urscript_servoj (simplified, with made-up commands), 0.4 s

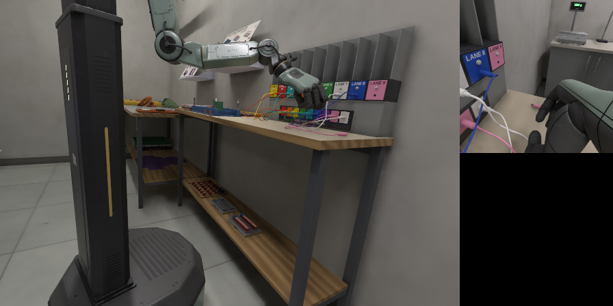R joints 46 5 93 -23 -57 76, 460 -455 925, 48 -14 -86, -28 -96 0, 8, tips 22 37 129, 23 76 131, 8 52 90, -13 48 79. Torso joints 792. Base. Camera -312 -827 934, 69 69 -23, 72 -69 7
servoj([0.8055, 0.0852, 1.6204, -0.3962, -0.9878, 1.3260])
rq_move(237)
set_thumb([0.022, 0.037, 0.129])
set_index([0.023, 0.076, 0.131])
set_middle([0.008, 0.052, 0.090])
set_ring([-0.013, 0.048, 0.079])
set_torso([0.792])
set_base([0.000, 0.000, 0.0000])

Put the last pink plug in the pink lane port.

servoj([0.8884, 0.1753, 1.4485, -0.4894, -0.9581, 1.4698])
rq_move(238)
set_middle([0.008, 0.052, 0.089])
set_base([0.000, 0.000, 0.0005])
